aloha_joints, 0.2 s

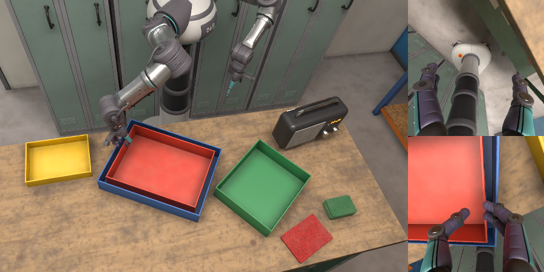R joints 125 34 -77 103 -111 59 -140, 104 -500 955, 11 3 -99, -97 -21 -11, 15, tips 0 -13 96, 8 13 97, -8 13 97. L joints 102 1 63 99 99 62 3, 274 -32 916, 0 0 -100, 0 -100 0, 83, tips 0 50 96, 8 -49 97, -8 -49 97. Torso joints 365. Camera 542 -943 1926, -20 53 -82, 85 51 12
[1.788, 0.025, 1.103, 1.733, 1.732, 1.087, 0.044, 1.00, 0.000, 0.050, 0.096, 0.008, -0.049, 0.097, -0.008, -0.049, 0.097, 2.179, 0.598, -1.350, 1.798, -1.936, 1.029, -2.451, 0.18, 0.000, -0.013, 0.096, 0.008, 0.013, 0.097, -0.008, 0.013, 0.097, 0.365]

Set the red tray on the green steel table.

[1.788, 0.025, 1.102, 1.732, 1.732, 1.087, 0.044, 1.00, 0.000, 0.050, 0.096, 0.008, -0.049, 0.097, -0.008, -0.049, 0.097, 2.181, 0.624, -1.360, 1.808, -1.930, 1.005, -2.502, 0.18, 0.000, -0.013, 0.096, 0.008, 0.014, 0.097, -0.008, 0.013, 0.097, 0.365]
